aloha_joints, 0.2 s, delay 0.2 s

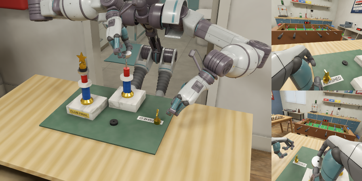R joints 139 29 -80 114 -113 76 -83, 699 134 1079, 4 42 -91, 100 1 5, 23, tips 24 28 133, 25 87 136, 9 55 79. L joints 93 69 -45 98 93 -57 34, 801 360 930, -1 -58 -82, -100 0 0, 24, tips 24 -27 133, 25 -89 135, 9 -54 93. Torso joints 274. Camera 1710 580 1558, -80 -32 -51, -36 93 -1
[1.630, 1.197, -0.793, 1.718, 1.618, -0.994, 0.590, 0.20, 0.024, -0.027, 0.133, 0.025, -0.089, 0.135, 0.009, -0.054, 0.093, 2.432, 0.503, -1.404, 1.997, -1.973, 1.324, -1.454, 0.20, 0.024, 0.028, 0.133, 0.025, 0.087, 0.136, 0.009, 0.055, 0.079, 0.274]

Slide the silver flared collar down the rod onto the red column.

[1.629, 1.197, -0.793, 1.718, 1.618, -0.993, 0.590, 0.20, 0.024, -0.027, 0.133, 0.025, -0.089, 0.135, 0.009, -0.054, 0.093, 2.427, 0.503, -1.425, 2.029, -2.056, 1.320, -1.430, 0.07, 0.024, 0.032, 0.132, 0.026, 0.079, 0.133, 0.009, 0.055, 0.079, 0.274]
